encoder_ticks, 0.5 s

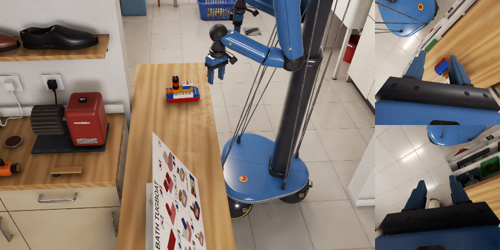R joints 1 -31 141 0 -110 -1, 237 -218 156, 0 0 -100, 0 100 0, 50. L joints 0 -24 135 0 -111 -40, 278 215 146, 0 0 -100, 64 77 0, 50. Torso joints 832. Base. Camera 100 1519 1034, 17 -73 -67, -97 -23 0
2057,1696,3653,2048,796,2036,50,2046,1777,3586,2047,783,1593,50,832,0,0,2048

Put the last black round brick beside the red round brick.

2057,1695,3654,2048,797,2037,50,2047,1776,3586,2047,784,1593,50,832,0,0,2048
